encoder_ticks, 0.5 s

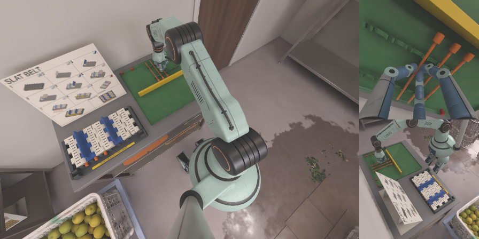R joints 7 58 52 1 61 -98, 644 -83 825, 0 0 -100, 0 100 0, 4, tips 0 -13 147, 7 5 146, -7 5 146. Torso joints 258. Base. Head -34 68. Camera 21 178 1481, 32 -21 -92, -55 -83 0
2128,2711,2643,2061,2739,935,4,0,-13,147,7,5,146,-7,5,146,258,0,0,2048,1665,2818

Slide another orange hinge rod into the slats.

2127,2684,2662,2061,2748,936,0,0,1,140,-5,-5,138,4,-4,138,258,0,0,2048,1666,2817
